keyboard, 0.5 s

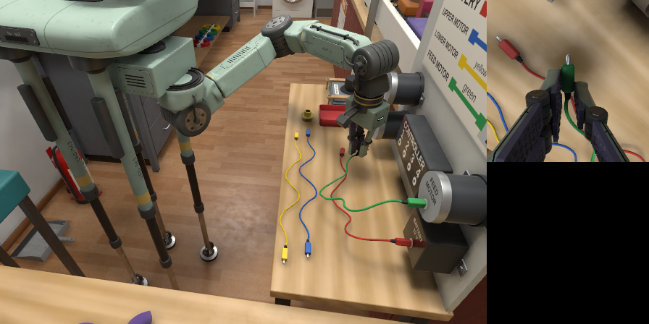R 285 508 635, 10 99 6, 51 0 -86, 12. Base. Camera 598, -2 65 76, 100 4 0

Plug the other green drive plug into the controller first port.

> d4 r46 s16 e20 x12
